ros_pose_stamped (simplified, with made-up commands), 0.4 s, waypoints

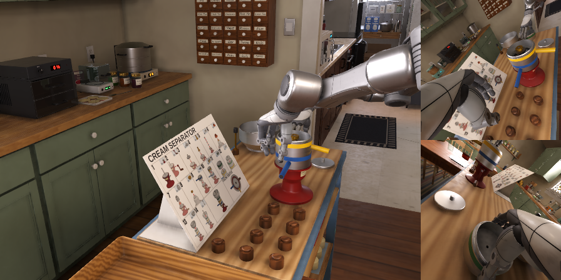R 606 -364 55, 3 8 -100, 34 94 9, 104, tips 9 -10 133, 26 121 130, 6 121 133, -12 118 127. L 527 311 270, 0 1 -100, -76 64 0, 39, tips 14 -23 134, 26 -79 136, 7 -79 135, -11 -43 71. Base. Camera 267 1254 679, 41 -84 -35, -90 -43 -2
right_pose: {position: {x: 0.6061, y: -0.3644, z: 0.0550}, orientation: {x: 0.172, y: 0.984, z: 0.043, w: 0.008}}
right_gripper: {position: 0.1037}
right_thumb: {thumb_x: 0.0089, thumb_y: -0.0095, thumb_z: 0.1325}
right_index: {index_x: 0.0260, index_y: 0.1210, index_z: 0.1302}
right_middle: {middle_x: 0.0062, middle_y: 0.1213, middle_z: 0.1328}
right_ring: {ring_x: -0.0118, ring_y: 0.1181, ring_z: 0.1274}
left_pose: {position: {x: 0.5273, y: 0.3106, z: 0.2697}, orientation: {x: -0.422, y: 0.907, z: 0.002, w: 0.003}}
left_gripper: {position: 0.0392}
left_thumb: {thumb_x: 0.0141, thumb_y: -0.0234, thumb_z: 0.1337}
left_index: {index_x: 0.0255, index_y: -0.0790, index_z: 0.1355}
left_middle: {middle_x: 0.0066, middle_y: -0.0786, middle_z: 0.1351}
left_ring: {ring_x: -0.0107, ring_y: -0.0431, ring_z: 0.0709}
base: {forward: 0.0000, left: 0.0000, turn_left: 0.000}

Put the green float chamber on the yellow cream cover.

right_pose: {position: {x: 0.6062, y: -0.3625, z: 0.0562}, orientation: {x: 0.171, y: 0.984, z: 0.043, w: 0.007}}
right_gripper: {position: 0.0995}
right_thumb: {thumb_x: 0.0108, thumb_y: 0.0042, thumb_z: 0.1356}
right_index: {index_x: 0.0253, index_y: 0.1175, index_z: 0.1317}
right_middle: {middle_x: 0.0066, middle_y: 0.1142, middle_z: 0.1344}
right_ring: {ring_x: -0.0117, ring_y: 0.1111, ring_z: 0.1303}
left_pose: {position: {x: 0.5274, y: 0.3109, z: 0.2695}, orientation: {x: -0.422, y: 0.907, z: 0.002, w: 0.002}}
left_gripper: {position: 0.0391}
left_thumb: {thumb_x: 0.0144, thumb_y: -0.0233, thumb_z: 0.1337}
left_index: {index_x: 0.0255, index_y: -0.0783, index_z: 0.1347}
left_middle: {middle_x: 0.0066, middle_y: -0.0786, middle_z: 0.1350}
left_ring: {ring_x: -0.0107, ring_y: -0.0431, ring_z: 0.0705}
base: {forward: 0.0001, left: 0.0001, turn_left: 0.000}
